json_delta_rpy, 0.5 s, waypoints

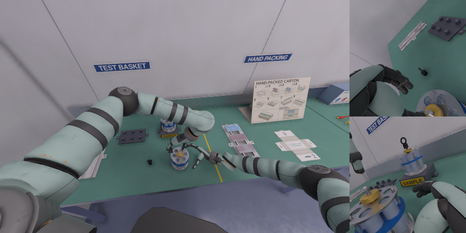R 429 36 47, -46 82 -34, 87 48 0, 81, tips 12 -24 95, 18 103 95, 3 104 97. L 401 92 146, 0 1 -100, 43 -90 -1, 42, tips 13 -12 104, 20 -67 105, 6 -67 105. Base. Camera 110 20 641, 70 19 -68, 25 -97 -2

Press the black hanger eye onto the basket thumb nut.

{"right": {"position": {"x": 10.8, "y": -57.4, "z": 127.5}, "rotation": {"roll": -0.1, "pitch": 0.0, "yaw": -0.1}, "thumb": {"thumb_x": -0.6, "thumb_y": -0.2, "thumb_z": -0.6}, "index": {"index_x": 0.1, "index_y": 0.1, "index_z": -0.2}, "middle": {"middle_x": 0.1, "middle_y": 0.0, "middle_z": -0.1}}, "left": {"position": {"x": -14.0, "y": 44.2, "z": -1.7}, "rotation": {"roll": 1.9, "pitch": 1.1, "yaw": 29.7}, "grip": 0.52, "thumb": {"thumb_x": 0.2, "thumb_y": -0.1, "thumb_z": 0.0}, "index": {"index_x": 0.0, "index_y": -0.8, "index_z": 0.0}, "middle": {"middle_x": 0.0, "middle_y": -0.2, "middle_z": -0.1}}, "base": {"forward": 0.1, "left": 0.2, "turn_left": 0.0}}
